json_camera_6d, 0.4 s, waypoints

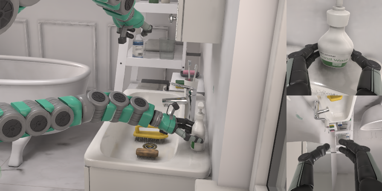R -20 -204 1090, 23 21 95, -96 -12 25, 22, tips 0 -20 145, 12 19 147, -12 19 147. L 196 141 1212, 93 36 10, -2 32 -95, 70, tips 0 46 145, 12 -41 146, -12 -42 146. Camera 578, 3 -94 -33
{"right": {"position": [-0.020, -0.204, 1.090], "rotation": [-0.163, 0.972, -0.171, -0.961, -0.117, 0.252], "gripper": 0.022, "thumb": [0.000, -0.020, 0.145], "index": [0.012, 0.019, 0.147], "middle": [-0.012, 0.019, 0.147]}, "left": {"position": [0.196, 0.141, 1.212], "rotation": [0.371, -0.875, -0.310, -0.023, 0.325, -0.946], "gripper": 0.070, "thumb": [0.000, 0.046, 0.145], "index": [0.012, -0.041, 0.146], "middle": [-0.012, -0.042, 0.146]}}

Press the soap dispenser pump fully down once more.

{"right": {"position": [-0.020, -0.203, 1.090], "rotation": [-0.165, 0.970, -0.178, -0.961, -0.117, 0.250], "gripper": 0.022, "thumb": [0.000, -0.020, 0.145], "index": [0.012, 0.020, 0.147], "middle": [-0.012, 0.019, 0.147]}, "left": {"position": [0.196, 0.141, 1.212], "rotation": [0.371, -0.876, -0.310, -0.023, 0.325, -0.946], "gripper": 0.073, "thumb": [0.000, 0.048, 0.145], "index": [0.012, -0.043, 0.147], "middle": [-0.012, -0.043, 0.146]}}
